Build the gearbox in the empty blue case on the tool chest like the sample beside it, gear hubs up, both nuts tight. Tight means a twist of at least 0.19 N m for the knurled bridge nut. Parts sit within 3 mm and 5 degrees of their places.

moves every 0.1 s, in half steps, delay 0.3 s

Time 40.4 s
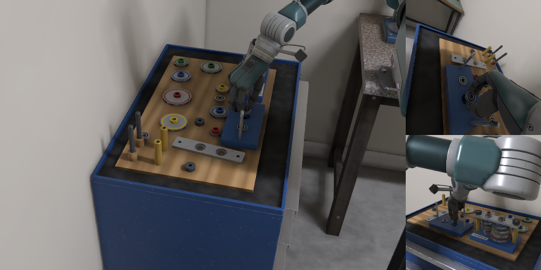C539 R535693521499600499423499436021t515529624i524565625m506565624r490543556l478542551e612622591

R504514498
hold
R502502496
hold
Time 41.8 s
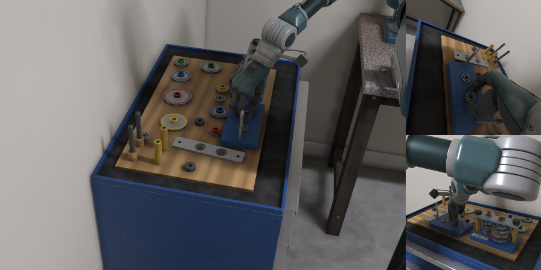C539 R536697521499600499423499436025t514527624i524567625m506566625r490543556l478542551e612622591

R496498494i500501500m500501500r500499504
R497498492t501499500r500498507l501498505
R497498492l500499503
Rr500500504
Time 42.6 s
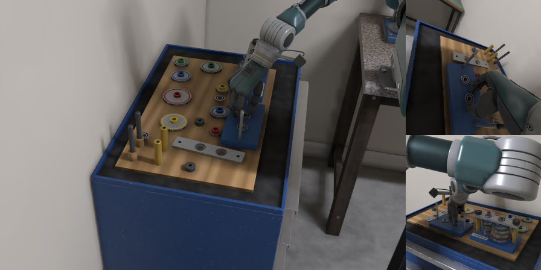C539 R535696520499600499423499436028t515525624i524569626m506568625r490541563l478540556e610623590

Rr500500501
hold
Rl501500501
R502496496l501499501
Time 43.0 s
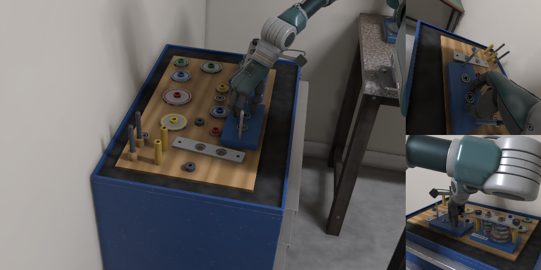C539 R536696521499600499423499436034t515522624i524571626m506571626r490540566l478540558e611623591

R496478494
R485458491t500503500i500496500m500497500
R453450479502502500500t500505500i500494500m500495500
R422454465502504498500i500494500m500495500
R401460455500504500500t500504500m500496500
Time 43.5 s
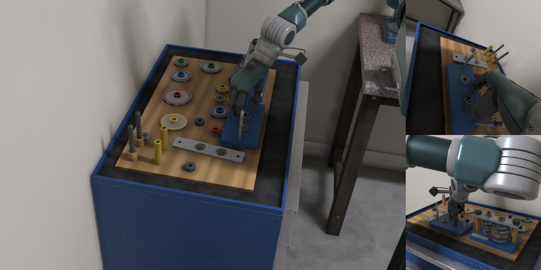C539 R535694521499600499423499436034t515522624i524571626m506571626r490540566l479539560e611622591

R397466453500504500500t500501500m500499500e406504465
R399468455500504500500t500505499i499496499m500497499r500500499l500500499e405498457
R401466455500504502500t500501500i500499500m500499500r499500500l501500500e411496454
R399468455502506502500t500502500i500499500m500498500r500500499l501500500e413496448
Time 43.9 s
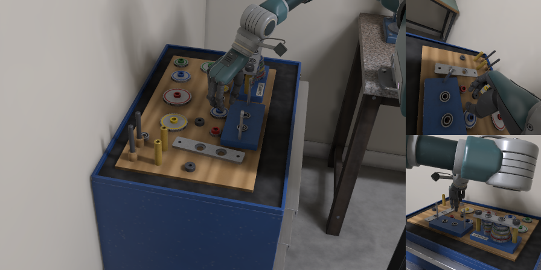C539 R518685514500600499422499438023t515527624i524565626m506566626r490540566l479539560e598623587

R399468455t500506499i500498499m500497499r500500498l500500499e416496442
R399468453500504502500t500500501i500501500m500501500r501500500l500500501e422494438
R399468455500504502500t500499500m500501500r500500501e424490433
R401472455500506502500t500497501l500500501
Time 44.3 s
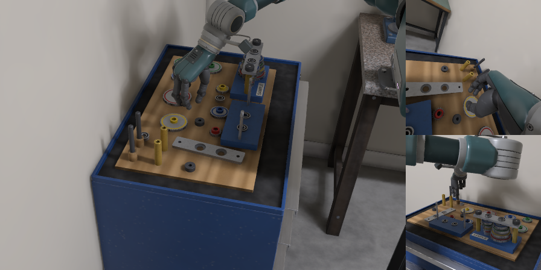C539 R500679506500600499420500440020t515529624i524563625m506564625r490540566l479539559e578622577

R407478457
R428492467502504502500
R453504479
R481508491
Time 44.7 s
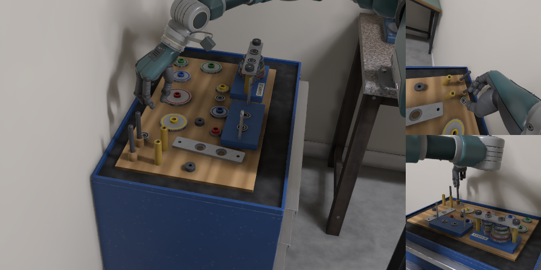C539 R476672496500600499418499443020t515529624i524564625m506564625r490540566l479539560e562620563

hold
hold
hold
R502500496
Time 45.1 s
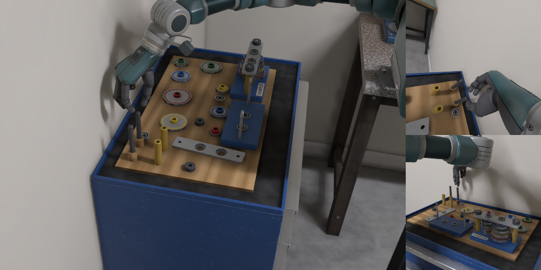C539 R467673492500600500417500444020t515529625i524564625m506564625r490540566l479539560e554621553

hold
R502500496
R502500494
hold
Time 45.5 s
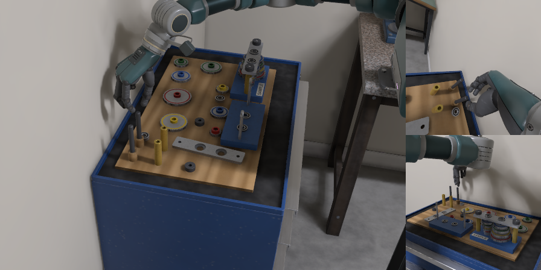C539 R467673492499600499417499444020t515529625i524564625m506564625r490540566l479539560e555621553

hold
hold
R502520498
R504542498
R504564496498500498500
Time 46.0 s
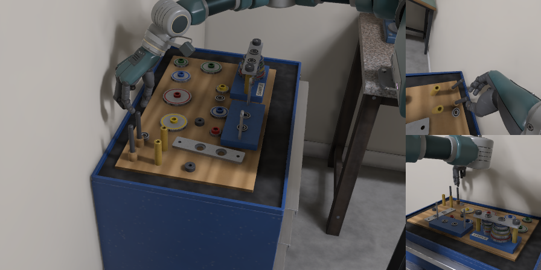C539 R467673492499600500417499444020t515529625i524564625m506564625r490540566l479539560e554621553

R504568494
R504560496e503528490
R504540496t500504500i500497500m500498500e501516492
R504520498t500506500i500495500m500495500e498508494
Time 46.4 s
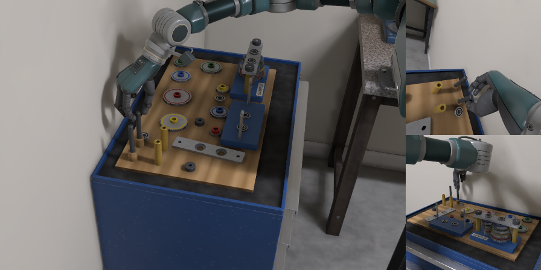C539 R467681492500600499417499444020t515529625i524564625m506564625r490540566l479539560e555625552

Rt500506500i500495500
R502500498t500505500i500495500m500495500
Rt500505500i500495500m500495500
Rt500505500i500495500m500495500
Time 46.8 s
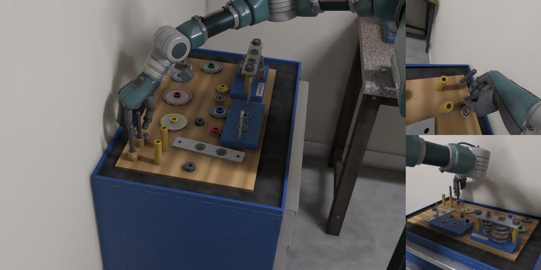C539 R467690492500600499417500444015t515532625i524562625m506562625r490540566l479539560e555629551

Rt500500499i500494500m500499500
Rt500502499m500499499
Rt500508498i499498499m500497498r500500499l500500499
Rt500509498i499500499r500500497l501500497
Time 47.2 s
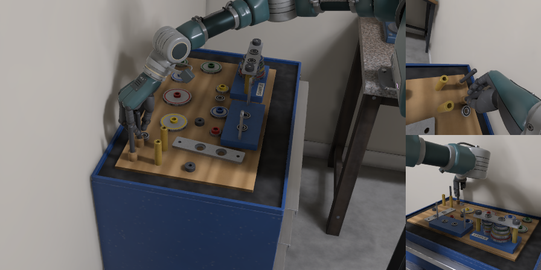C539 R467690492500600499417499444006t515536625i524556626m506557626r490540566l479539560e555629551

Rt500508498
Rt500506498r500500497
Ri500498499m500496499r500501498l500501498
Rr500501498
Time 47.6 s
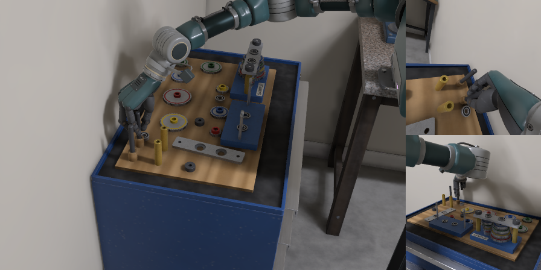C539 R467690492500600499417499444004t515537625i524554626m506557625r490540565l479539559e555629551

hold
hold
hold
R502498498
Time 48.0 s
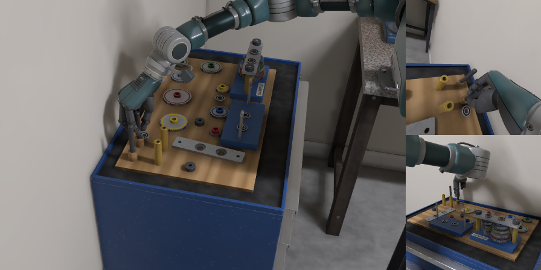C539 R467690492500600499417499444004t515537625i524554625m506557626r490540562l479540556e555629551

hold
hold
R502476498
R508454499
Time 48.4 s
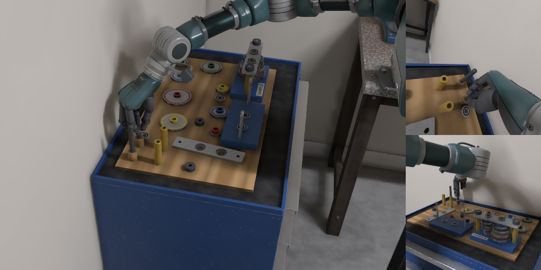C539 R467690492500600499417499444004t515537625i524554625m507557626r490541561l479540556e555629551

R528442508
R555452522
R582468536m500495498r500501499l500500499
R599486543t500507498r500501498e565490579
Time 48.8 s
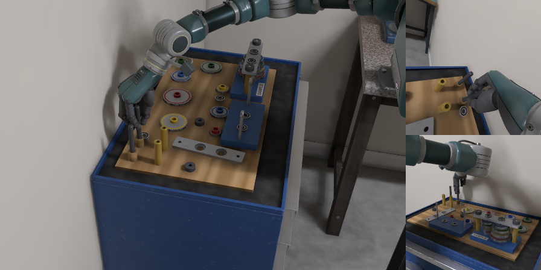C539 R468685492500600499417499444004t515537625i524554625m507558626r490541561l479540556e555627552

R607498545l500500498e577494579
R609502546e581492574
R609502544e584492566
R607502544e588492560
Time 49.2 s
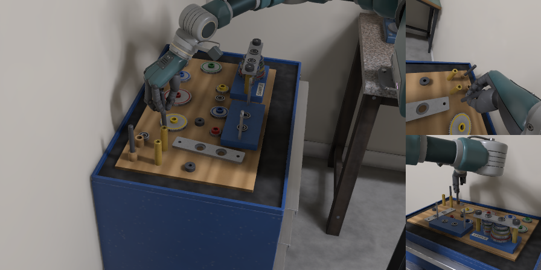C539 R485679500500600499417499444004t515537625i524554625m507558626r490541560l478540555e565624566

R607502545e596492557
R607504545e601488551
R605502545e603486543
R599502541498498498500e602482535
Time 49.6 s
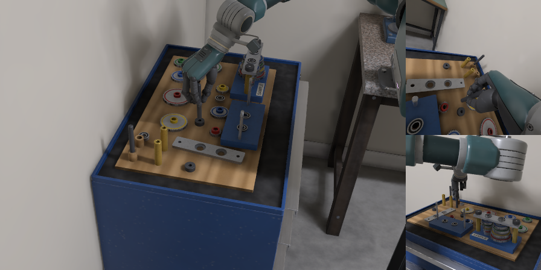C539 R504679509499600499417499444004t515537625i524554625m507558626r490542560l478540554e583622581

R580500532e585484524
R555500522e559484514
R528500508
hold
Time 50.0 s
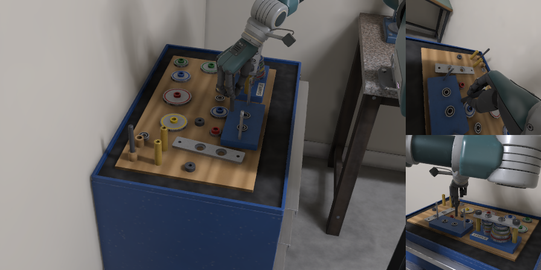C539 R526680519500600499417499444004t515537625i524554625m507558626r490542560l478540554e605619590

hold
hold
R510510495
R517520491
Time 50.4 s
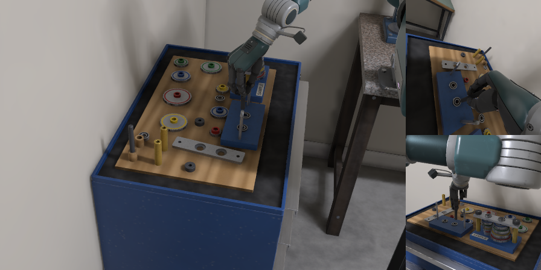C539 R533680522500600498418499443004t515537625i524554625m507558626r490542560l478540554e612617592

R515524491
R509522493502500502500
R506522494501500508500
R508518495501500512500t501507498m499494497r500500499
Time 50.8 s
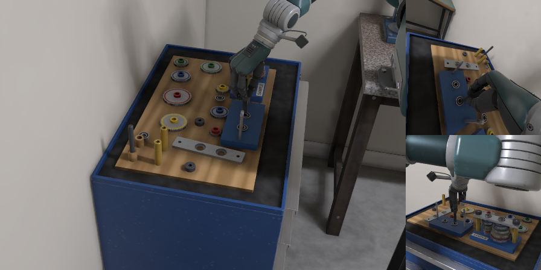C539 R535682521500600498418499443004t515537625i524554625m507558626r490542560l478540554e613618592

R508508497501500510500
hold
R502500498
hold
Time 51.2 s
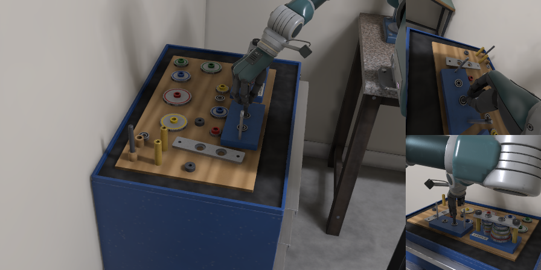C539 R536687521496600499418496444004t516537625i524554625m507558626r490542559l478540554e614620591

hold
R502508498
R504518498
R504516496
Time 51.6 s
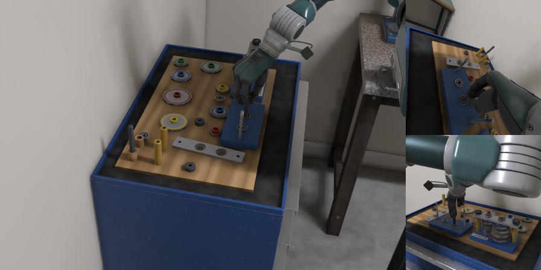C539 R536687521494600499418495444003t516537625i524555625m506557626r490541559l478540554e615620592

R502506496
hold
hold
Rt500505499i500499500m500496498
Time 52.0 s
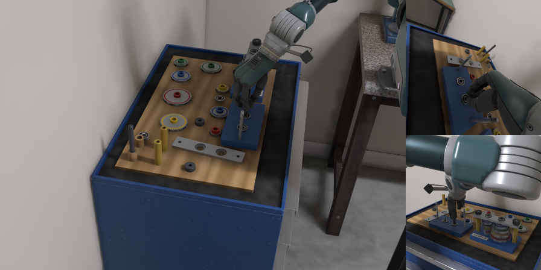C539 R536690521494600499418495444003t516537625i524555625m506557626r490541559l478540554e615621591

R500496498t500502500m500499500
Rt500499500i500501500m500501500
Rt500499500m500501500
R502498496t500498500i500502500m500502500
Rt500498500i500503500m500502500
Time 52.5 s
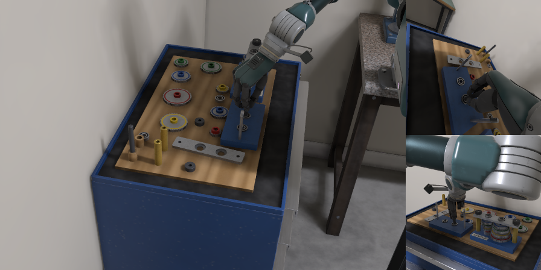C539 R536690521494600499418495444004t516537625i524555625m506557626r490541559l478540554e615621591

Rt500495500i500506500m500505500r500500501l500500501
R502490496t500497500i500504500m500503500r500500502l500500502
R502468496t499495499i500506500m500504499l501499503
R502442498r500500502
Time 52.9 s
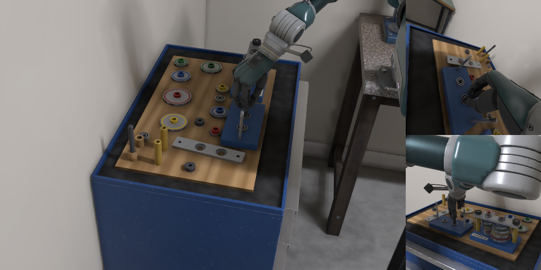C539 R536690521494600499418495444008t516535625i524557625m506560626r490541559l478540554e615621591

R500422498500502500500r500500502l501499503
R487422487l500500502
R456438469500502498500r500500502l500500502
R425462453r499500502l500500502e407504482
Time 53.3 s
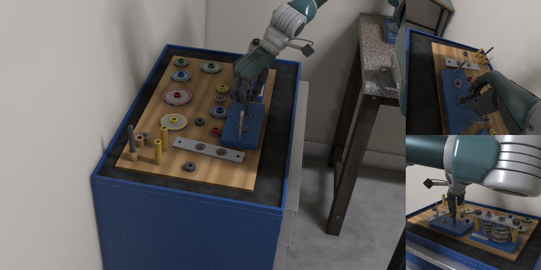C539 R536684521494600500418494444018t516530624i524563625m506564625r490541561l479539556e616619592

R406482443502504498500e388510470
R402492441502504498500r500500502e386510460
R406496439500504498500
R408496440500504500500r500499501
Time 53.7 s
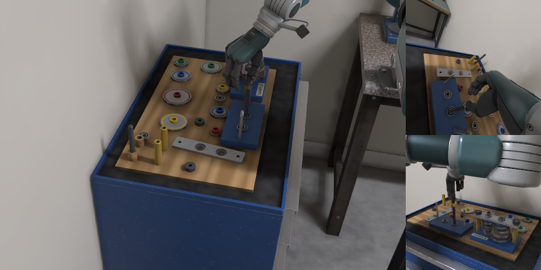C539 R528671516495600499417495445020t515529624i524564625m506565625r490541564l479539559e606617590

R406498439500504500500r500499501
R404498441500504500500
R404498441500504500500
R404496441500506500500e423500427
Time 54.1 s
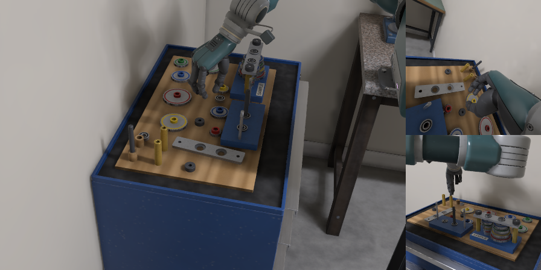C539 R510670506497600500416497447020t515529624i524564625m506565625r490541565l479539560e583619581

R406496441e425494421
R406500441500504500500
R410504444500504498500
R421508452
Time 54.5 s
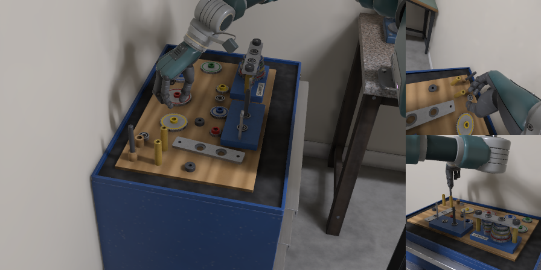C539 R487670492498600499414498450020t515529624i524564625m506565625r490540566l479539560e565621566

R446516466
R471520482500502502500
R490512493
hold
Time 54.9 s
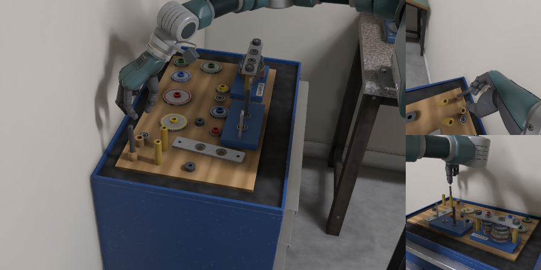C539 R468670481500600499412500452020t515529624i524564625m506565625r490540566l479539560e551620548

hold
hold
R502520496
R504542496
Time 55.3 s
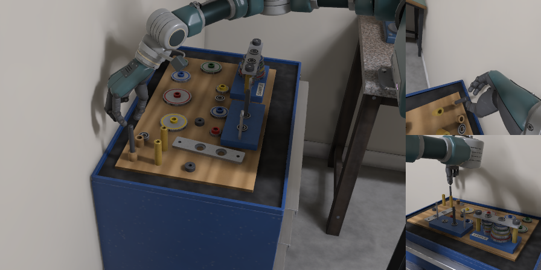C539 R464673479500600499412499452020t515529624i524564625m506565625r490540566l479539560e549622544

R504564496
R504570496e503532488
R504560496e501526488
R504540496t500502500i499497500m500498500
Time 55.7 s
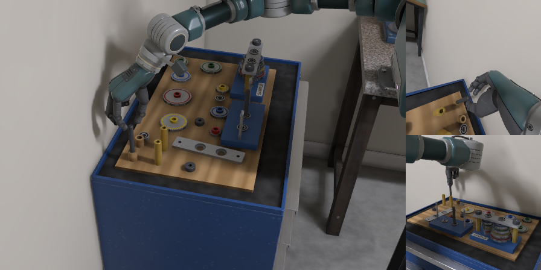C539 R464677479500600499412499452020t515529624i524564625m506565625r490540566l479539560e550624543

R504520496t500504500i499495500m500496500
R502508498i500495500m500496500
R502500498t500504500i500495500m500495500
Rt500503500i500495500m500495500
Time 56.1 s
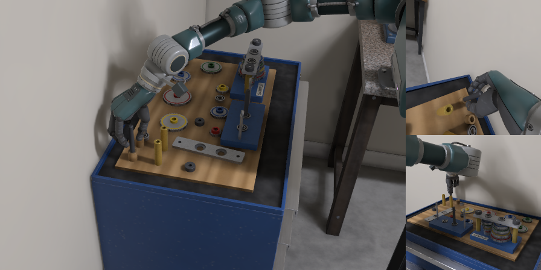C539 R464689479500600499412499453020t515529624i524564625m506565625r490540566l479539560e550630542

Rt500503500i500495500m500495500
Rt500503500i500494500m500495500
Rt500499500i500494500m500498500
Rt500503499i499498499m500499499r500500499l500500499
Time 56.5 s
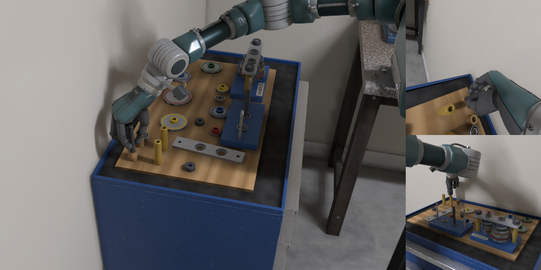C539 R465690478500600499412499453009t515534624i524558626m506559625r490540566l479539560e550630542

Rt500505498m500498498r500500497l500500498
Rt500507499i499500499m500497499l501500497
Rt500506499i500499499r500500497
Rt500504499i500497499r500500497l501501498
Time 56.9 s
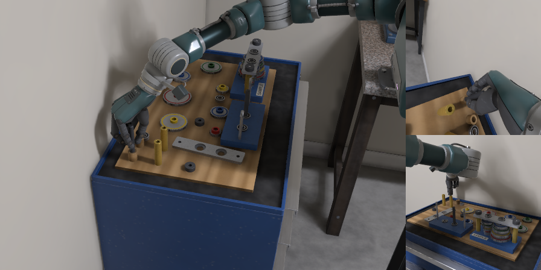C539 R464690478500600499412499453005t515534624i524553626m506556626r490540566l479539559e550630542

R502496498r500501498
R502478498t500504499l500501499
R502454498
R508430499498500500500
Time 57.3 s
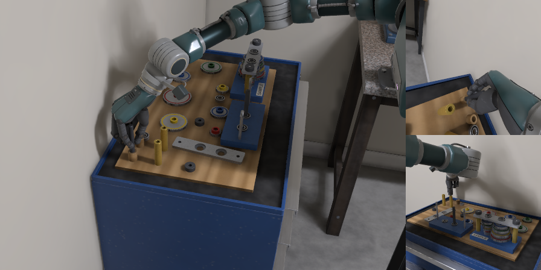C539 R465690478500600499412499453004t516536624i524554625m507556626r490540562l479539556e550630542

R520420503
R547426517500502500500e517460549
R572442531t500506498i500499500m500496498r500500499l500500499
R593466541500504498500
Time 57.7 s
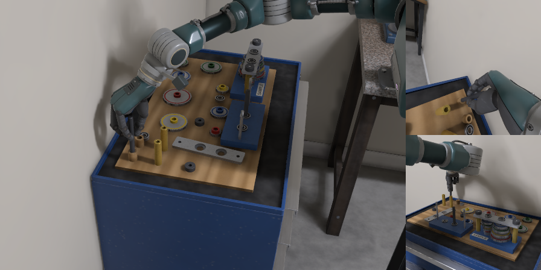C539 R465682479500600499412499453004t515535624i524553625m507556626r490541561l479540555e550627544

R601488543500504498500m499495498r500501498
R601504543500504498500i499498499l500500499
R601514543500504498500
R601522541500506498500e570506565
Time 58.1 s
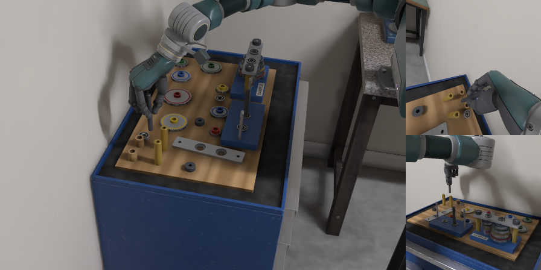C539 R478670485500600499411499454004t516536624i524553626m507556626r490541561l479540555e557620557

R603524541e574504561
R601524543500504500500e578502558
R601526543500504498500
R597524541500504498500
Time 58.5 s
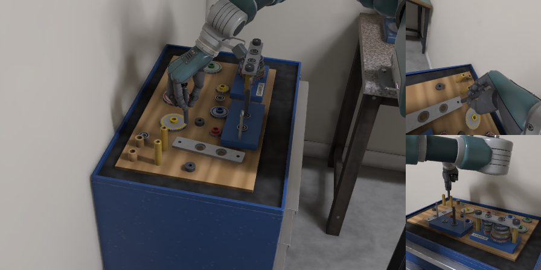C539 R499672494500600499410499457004t516536624i524553625m506556626r490542559l478540554e571622572

R590522536500504498500
R572516529
R551510520
R526506508
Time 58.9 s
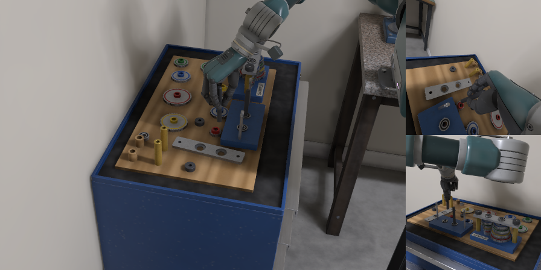C539 R519678504500600499408499460004t516536624i524553625m506556626r490542559l478540554e588623583

R508502501
hold
hold
R509508493
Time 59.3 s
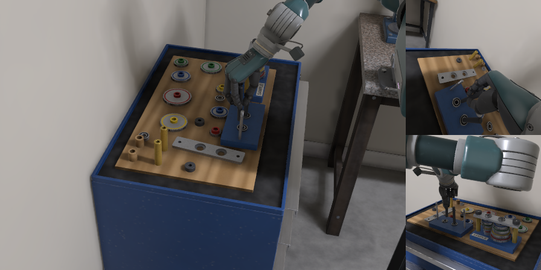C539 R531680509500600499408499461004t516536624i524553625m506556626r490542559l478540554e599623587

R515518487
R515524487
R507522492500500502500
R504522494502500506500
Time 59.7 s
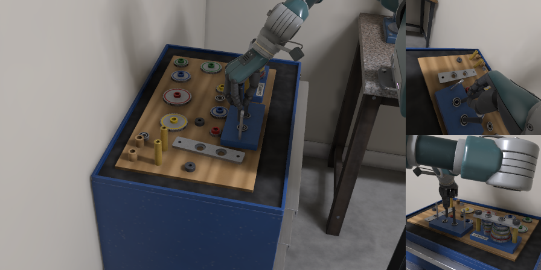C539 R531681509500600499408500461004t516536624i524553625m506556626r490542559l478540554e599623587

R508518495503500510500
R508510495
hold
hold
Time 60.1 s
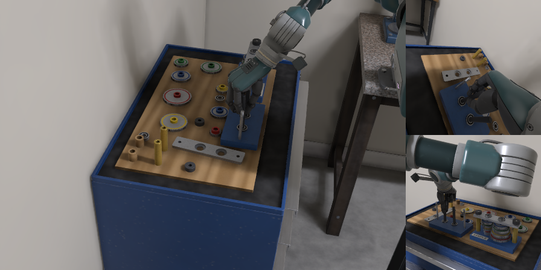C539 R532686507499600499408498461004t516536624i524553625m506556626r490542559l478540554e599626587

hold
R502510498
R502520498
R502516496
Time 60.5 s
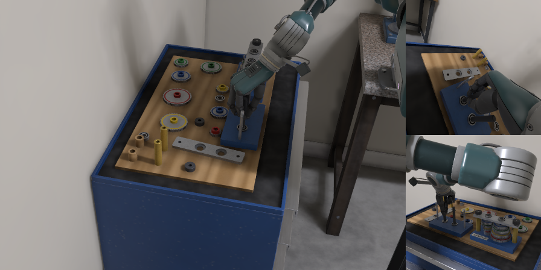C539 R533688507495600500408496461004t516536624i524553625m506556626r490542559l478540554e600627587

R502504496
hold
hold
Rt499504499i500499500m500496498
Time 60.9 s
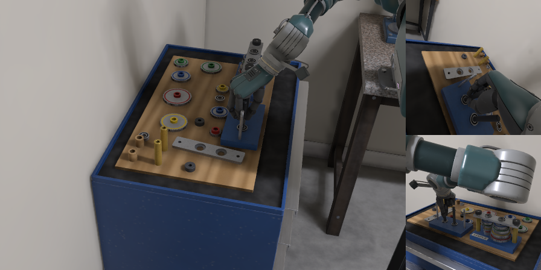C539 R533690507496600500408496461004t516536624i524553625m506556626r490542559l478540554e600629587

R502498498500502502500t500501500m500499500
Rt500499500i500501500m500501500
Rt500499500m500502500
Rt500498500i500503500m500502500
Rt500498500i500503500m500502500
